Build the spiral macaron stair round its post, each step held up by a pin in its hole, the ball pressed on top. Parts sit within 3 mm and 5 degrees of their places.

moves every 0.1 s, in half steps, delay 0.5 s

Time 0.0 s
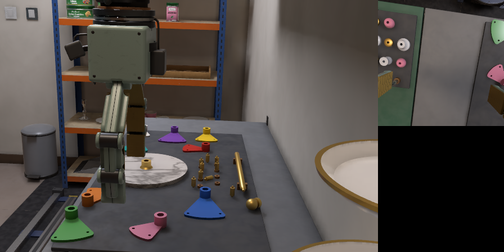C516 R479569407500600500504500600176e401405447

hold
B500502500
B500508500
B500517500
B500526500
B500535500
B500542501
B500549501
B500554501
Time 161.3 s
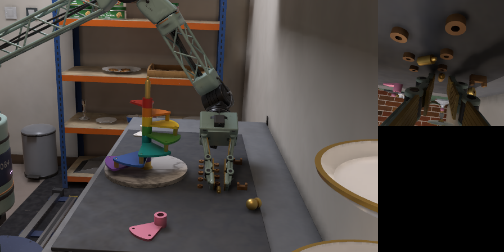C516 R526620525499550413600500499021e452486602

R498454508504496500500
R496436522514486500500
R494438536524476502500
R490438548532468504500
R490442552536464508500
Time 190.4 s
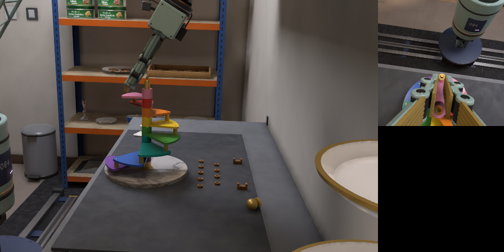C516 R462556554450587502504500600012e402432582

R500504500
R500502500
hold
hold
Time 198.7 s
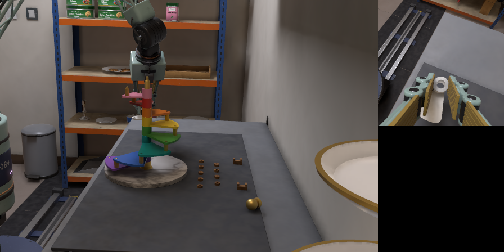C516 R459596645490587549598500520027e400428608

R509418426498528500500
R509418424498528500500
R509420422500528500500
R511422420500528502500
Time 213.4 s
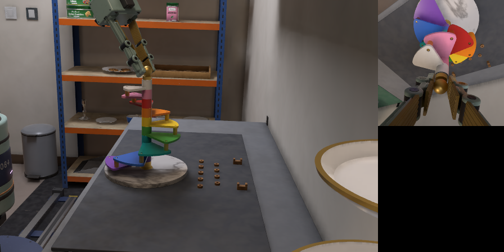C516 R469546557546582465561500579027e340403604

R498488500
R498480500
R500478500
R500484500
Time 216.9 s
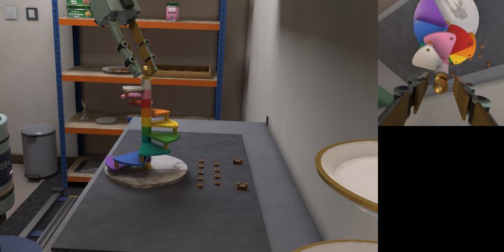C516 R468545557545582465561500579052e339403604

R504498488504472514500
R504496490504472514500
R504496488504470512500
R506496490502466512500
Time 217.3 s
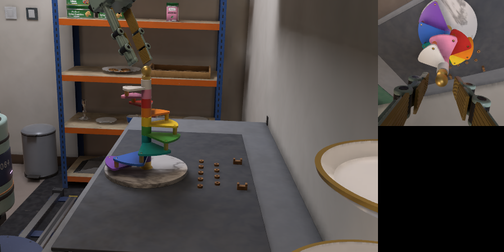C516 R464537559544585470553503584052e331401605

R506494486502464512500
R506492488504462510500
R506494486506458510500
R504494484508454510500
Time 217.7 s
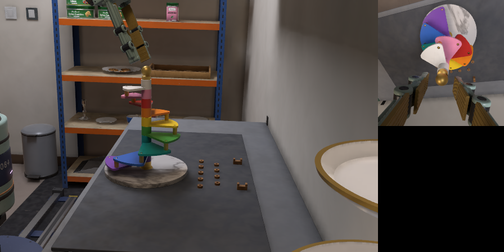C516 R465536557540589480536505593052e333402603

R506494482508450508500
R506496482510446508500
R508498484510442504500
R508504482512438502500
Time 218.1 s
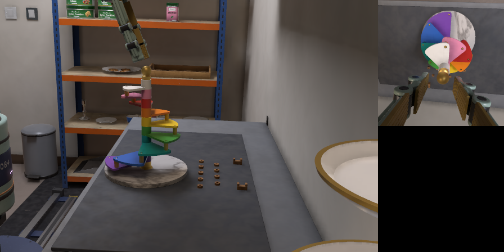C516 R466535555536593492511505599052e337402599

R506506484514438498500
R506510484516438496500
R506514486518440494500
R504516484518440490500
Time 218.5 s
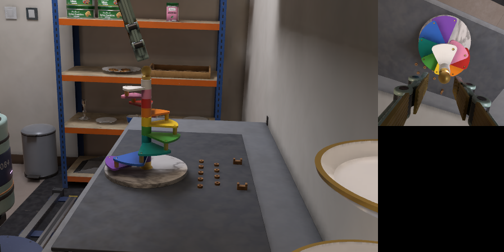C516 R467533551530595509475499597052e345405592

R504520486520442486500
R504522488522442484500
R506524488524444482500
R504524488526448480500
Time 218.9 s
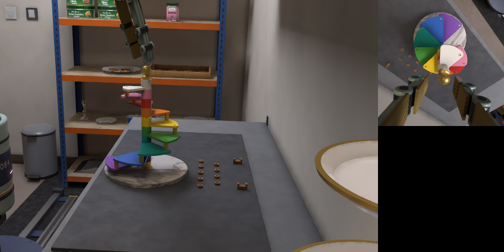C516 R468534548522593530436491576052e357410580

R502520490524458482500
R502518492520470486500
R502512494514482490500
R500506496508490494500
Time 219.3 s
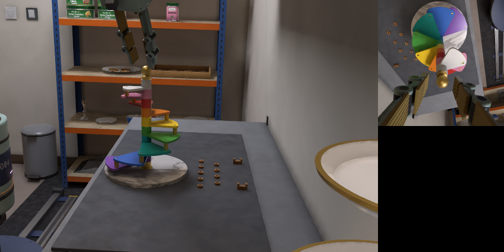C516 R469537545514586549409491541052e369418567

R500502500504494496500
hold
hold
hold
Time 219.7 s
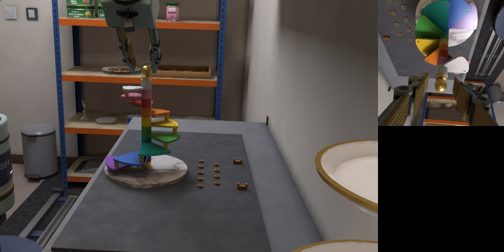C516 R470541543506576565401499510052e380427554

R500510508
R500520518
R502526524
R502524524
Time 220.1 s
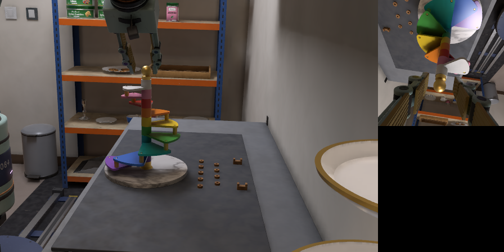C516 R470542543505573568400502505052e382430551

R502524524
R502524522
R500524522
R500520520
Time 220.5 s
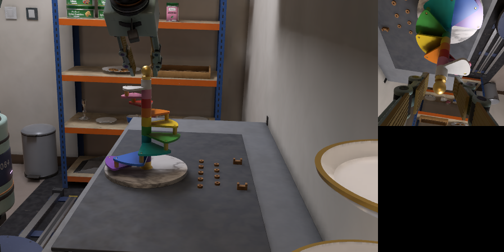C516 R470545545505573568400502505052e383430552

R500512514
hold
hold
R500500498500500502460
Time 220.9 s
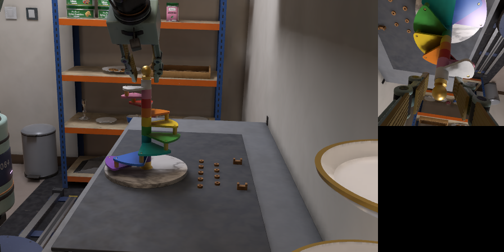C516 R471550550505573568400502505052e384430553

R500502500500500502460
R502502500500500500460
R500500500500500500460
R500498500500500500470
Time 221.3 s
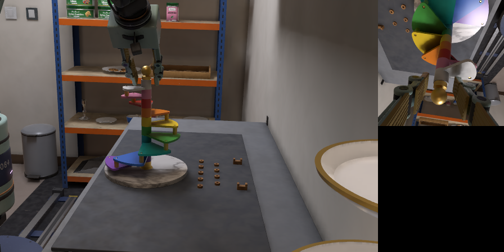C516 R471552552505573568400502505052e385430554

hold
hold
hold
R502502494504504502500
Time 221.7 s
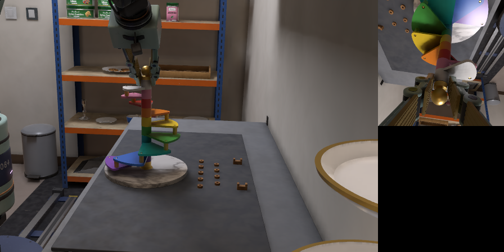C516 R471552552505573568400502505028e385430554

R502504488506506502500
R502502488506506502500
hold
hold
R500502502500496500500
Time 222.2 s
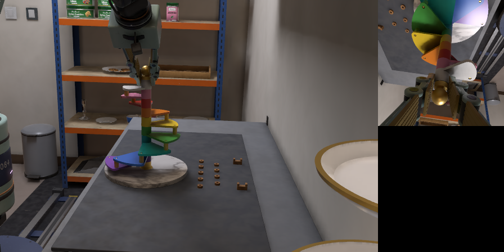C516 R471552552504573568400502505027e385430554

R500502502500492500500
R500502502500490500500
R500502504500492500500
R500502504500494500500
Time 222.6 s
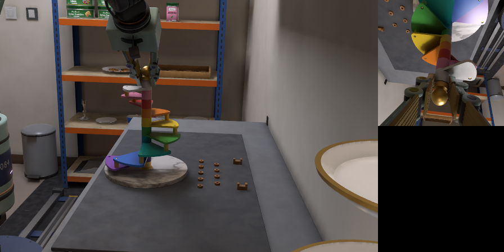C516 R471552550506571571400500508027e386431552

hold
hold
hold
R500502500500500500522
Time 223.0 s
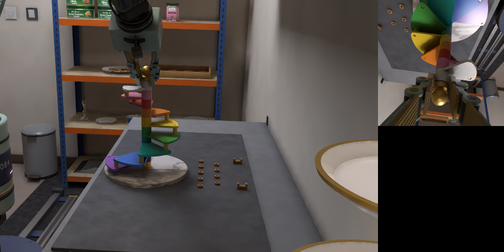C516 R471552551503571571400500504027e387432552

hold
hold
hold
hold
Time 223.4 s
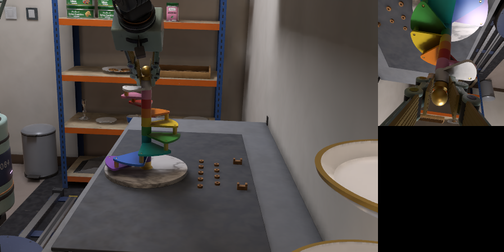C516 R471552551501571571400500501027e388433552

hold
hold
hold
R500484486
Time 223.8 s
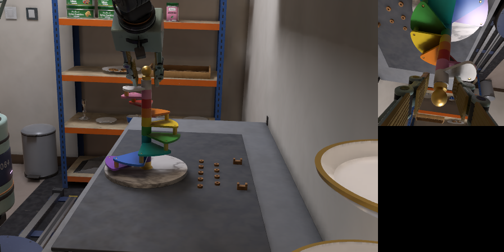C516 R471553551501571571400500501050e388433552

R500468470500500500504
R500456464494500500500
R500452472486500500519
R500444494470500500500
R500436512456500500522
R500430528444500500500
R500432528440500500522
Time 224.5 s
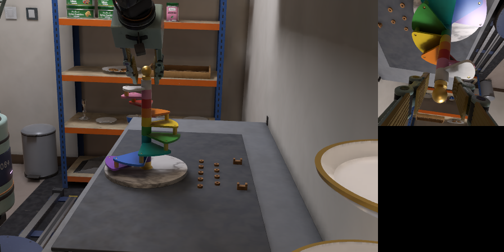C516 R471549548501571570400500501050e387433551

R500432528440498500500
R500436526442500500514
R500446522452500500500
R500460516466500500503
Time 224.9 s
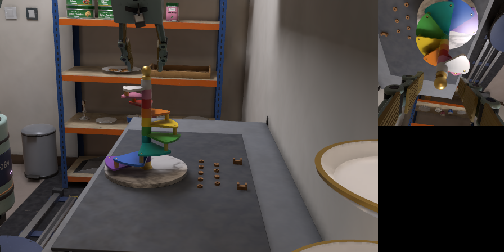C516 R471538546501582557400500501078e380425560

R502478508478500500500
R500486506488500500500
hold
R502498500
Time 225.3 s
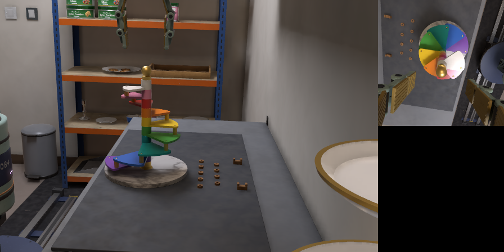C516 R471525551500598519400500501107e367413583

hold
hold
hold
hold
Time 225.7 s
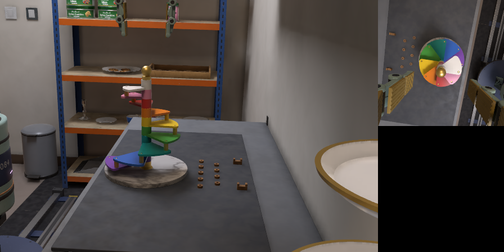C516 R471519554500600500400500501110e362410591

hold
hold
hold
hold
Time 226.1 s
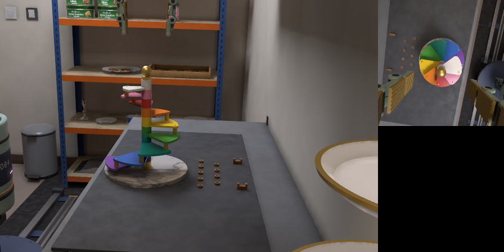C516 R471518554500600500400500501110e362410591

hold
hold
hold
hold
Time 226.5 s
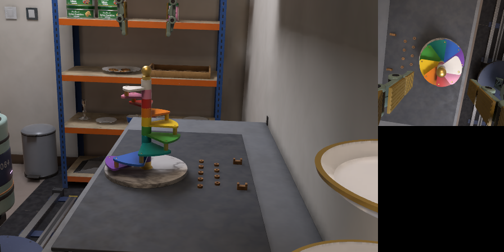C516 R471518554500600500400500501110e362410591

hold
hold
hold
hold
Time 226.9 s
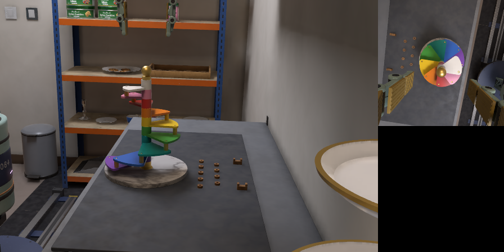C516 R471518554500600500400500501110e362410591

done
